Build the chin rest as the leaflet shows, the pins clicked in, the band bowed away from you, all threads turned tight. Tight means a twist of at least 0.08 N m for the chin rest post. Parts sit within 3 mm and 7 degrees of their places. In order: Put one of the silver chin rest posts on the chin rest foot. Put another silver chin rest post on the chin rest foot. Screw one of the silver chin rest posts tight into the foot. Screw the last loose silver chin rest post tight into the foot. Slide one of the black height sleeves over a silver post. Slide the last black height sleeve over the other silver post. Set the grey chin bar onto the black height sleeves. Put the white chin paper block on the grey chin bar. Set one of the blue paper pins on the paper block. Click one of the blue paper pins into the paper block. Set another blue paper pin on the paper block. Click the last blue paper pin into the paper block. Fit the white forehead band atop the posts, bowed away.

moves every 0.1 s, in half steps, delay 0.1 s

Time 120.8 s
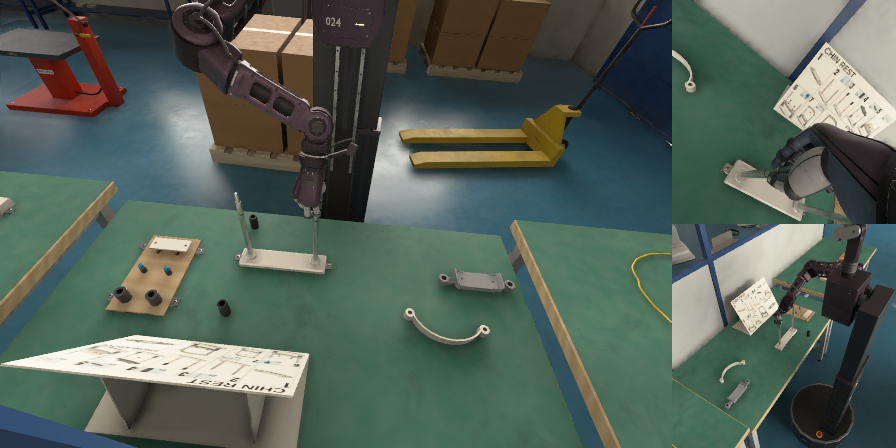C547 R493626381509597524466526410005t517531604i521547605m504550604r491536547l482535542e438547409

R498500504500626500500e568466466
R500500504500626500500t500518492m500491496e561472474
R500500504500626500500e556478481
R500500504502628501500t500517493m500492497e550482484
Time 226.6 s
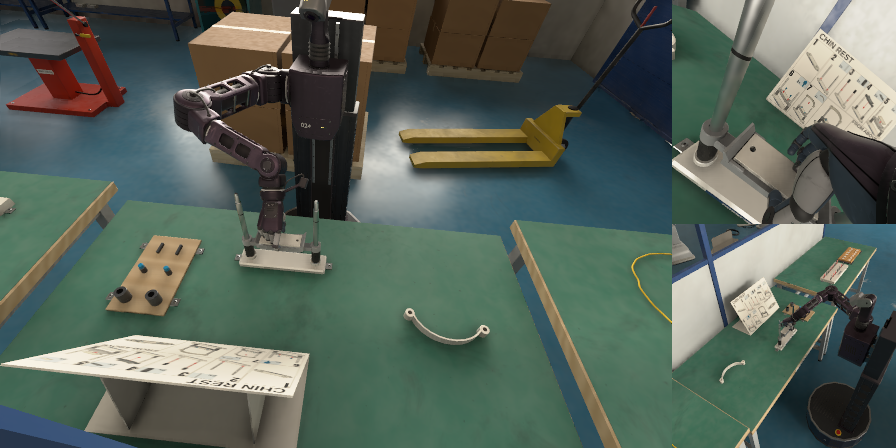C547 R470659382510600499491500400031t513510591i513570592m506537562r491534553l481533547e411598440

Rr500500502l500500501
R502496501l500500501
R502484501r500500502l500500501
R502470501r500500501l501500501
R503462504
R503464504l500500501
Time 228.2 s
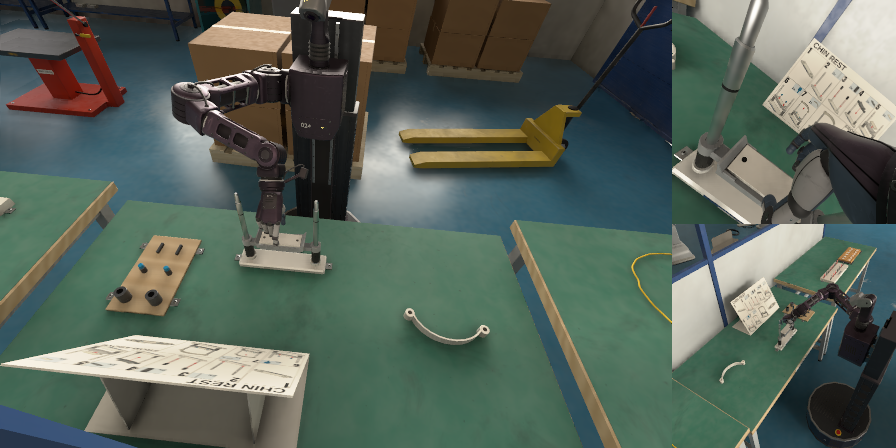C547 R470651382510600499491500400042t514503600i511579602m506537562r491534555l482533550e410594441

Rt500490502i501507501
Rt499496500
Rt499498500
hold
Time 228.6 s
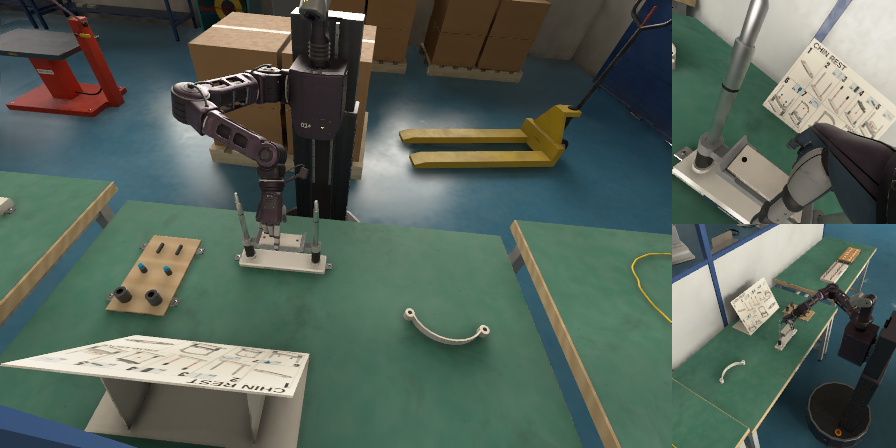C547 R470651382510600499491500400059t513490603i512587604m506537562r491534555l482533550e410594441

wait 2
R503470535492496507500t500513501i500488501
R502444568484490514500e481452524
R484436588480486523500t500513500i500488500e474424541
R462456586480484528500t500510500i500490500e472420549
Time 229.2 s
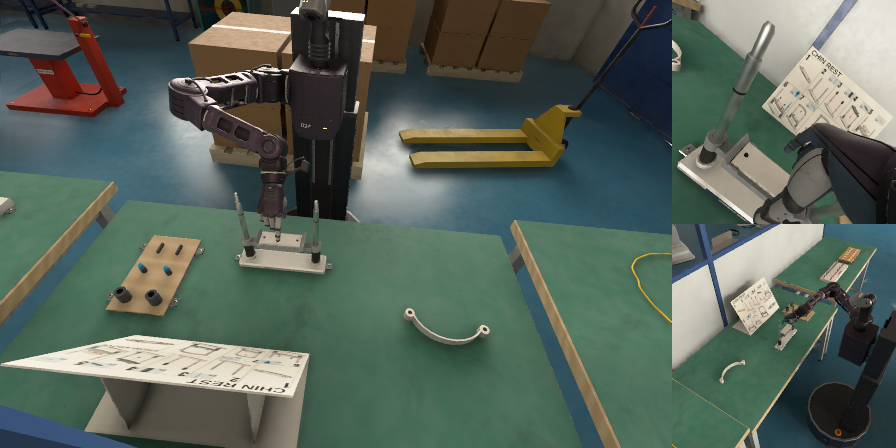C547 R470646388506600495494495400045t512499605i512578606m506537562r491534555l482533550e408590443

R434486570484484532500t500512500i500489500e463442553
R416510553488484534500t500513500i500488500e452476552
R404530533492486534500t500510500i500489500e444504551
R399540515496488531500t500508500i500494500e441530547
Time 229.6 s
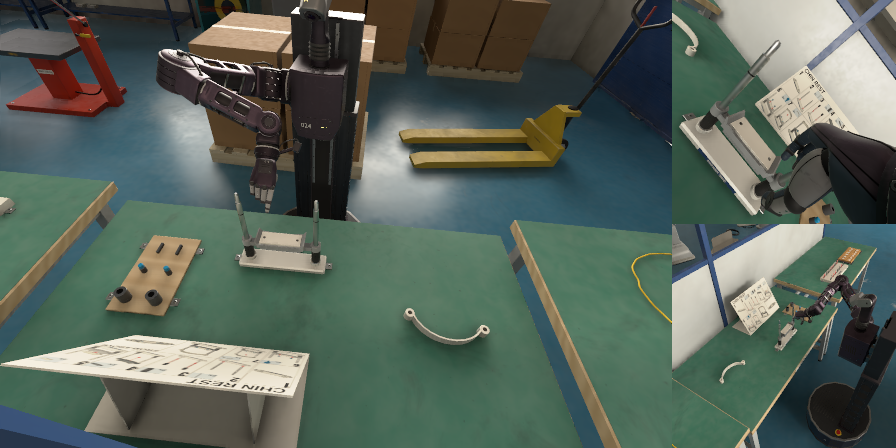C547 R458642401487598482507483402025t513513605i512565606m506537562r491534555l482533550e401579453

R401546498497488530500t500498500
R401550485499488529500t501510498i502486497m500500499r500500499l501500499
R404550473499490529500t500503500i500498500m499500500r501500500l501500500e459552533
R406548465502490528500t501513497i502488497m500500499r500500499e459566533
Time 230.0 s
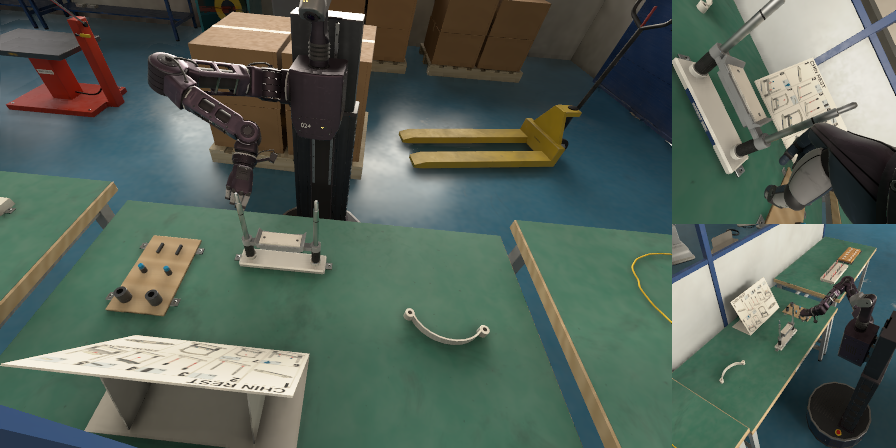C547 R438650402470593478519483403015t513519604i513556605m506537562r491534555l482533550e391585462

R408546455503492526500t500499501i499506501m500500501r500500501e471562524
R411542445503492526500e483550512
R420538436503492526500e494538499
R428532434505492522500e504526487
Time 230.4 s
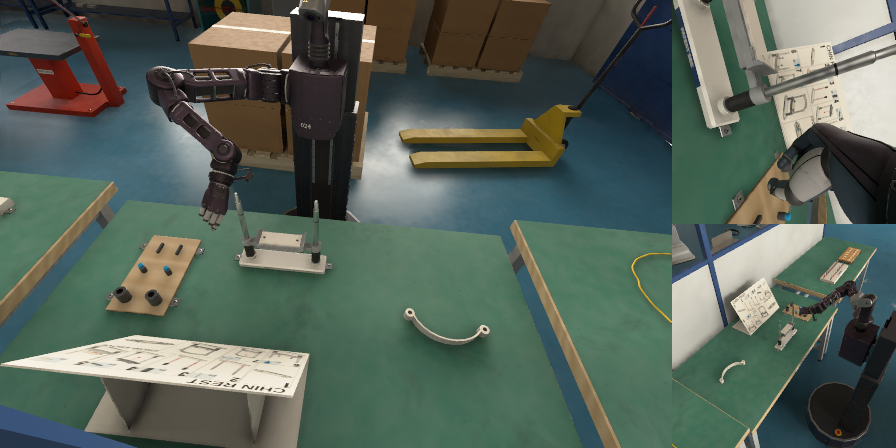C547 R419659393455586477527489404009t513524604i513554605m506537563r492534556l482533550e385596466

R438526432504492520500e514514476
R446518433503492517500e523500467
R454516435503494517500e526500464
R461510439502496514500
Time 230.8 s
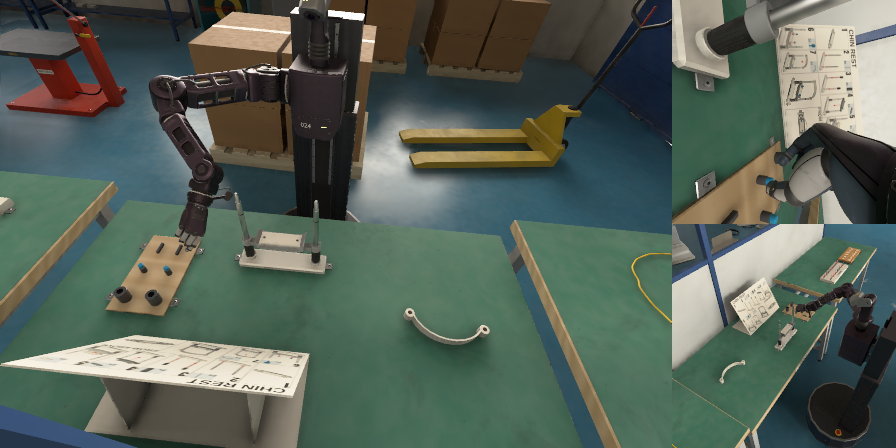C547 R405665380445580477533497406012t513522605i513557605m506537563r492534556l482533550e387600462

R477506460
R493500483501498503500
hold
hold
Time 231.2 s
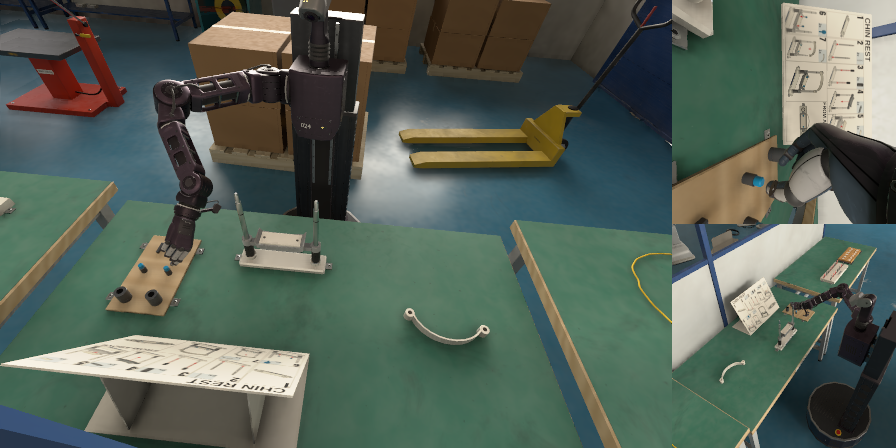C547 R399667372440577477535500407012t513522605i513557605m506537563r492534556l482533550e391600457

hold
R492514498499500502500
R479528497
R476532495
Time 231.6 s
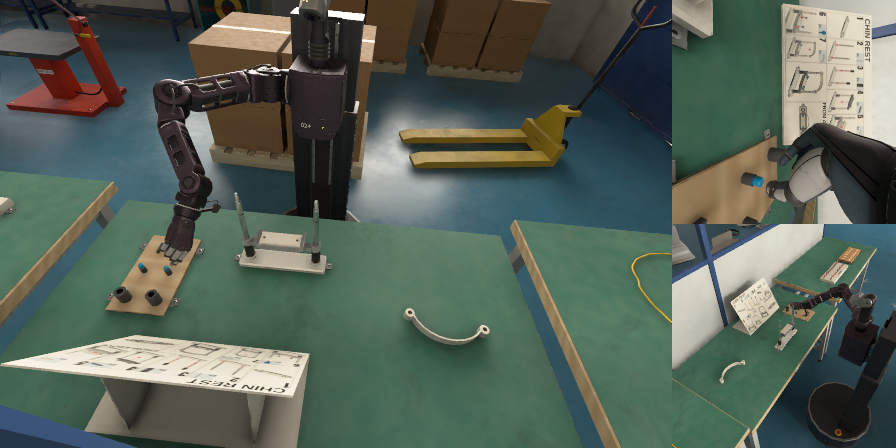C547 R399667371440577477536500407012t513522605i513557605m506537563r492534556l482533550e391601457

R478528494
R483522494
R487518496
R492510498
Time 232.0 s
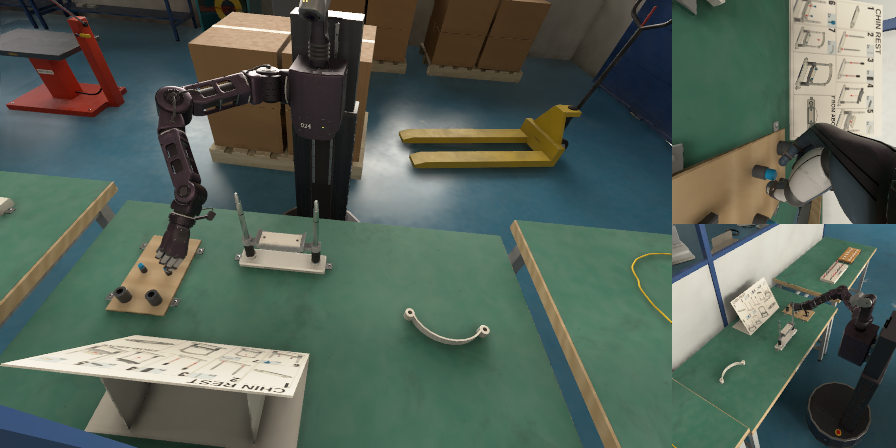C547 R394673370440576477536500407012t513522605i513557605m506537563r492534556l482533550e391605456

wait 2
R502498501
hold
Rt500507500i500495500
hold
